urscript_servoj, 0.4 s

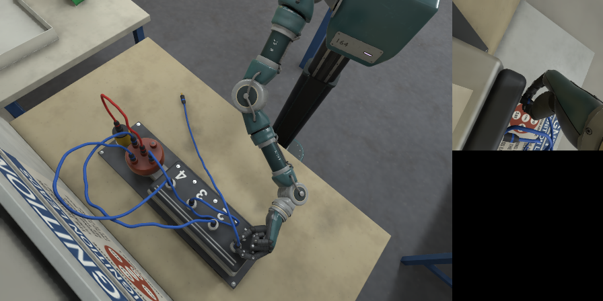R joints 47 6 -84 61 -44 -72 31, 685 -13 147, 65 -75 -12, 76 63 14, 10, tips 9 33 124, 17 57 125, 7 59 124, -10 43 56, -22 42 51. Torso joints 819. Base. Camera 806 -97 930, -42 -10 -90, -45 88 12
servoj([0.8213, 0.1086, -1.4678, 1.0567, -0.7751, -1.2638, 0.5387])
rq_move(229)
set_thumb([0.009, 0.033, 0.124])
set_index([0.017, 0.057, 0.125])
set_middle([0.007, 0.059, 0.124])
set_ring([-0.010, 0.043, 0.056])
set_little([-0.022, 0.042, 0.051])
set_torso([0.819])
set_base([0.000, 0.000, 0.0000])

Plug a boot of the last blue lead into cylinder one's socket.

servoj([0.8181, 0.1080, -1.4687, 1.0468, -0.7693, -1.2583, 0.5426])
rq_move(255)
set_thumb([0.026, 0.068, 0.107])
set_index([0.019, 0.038, 0.117])
set_middle([0.005, 0.045, 0.117])
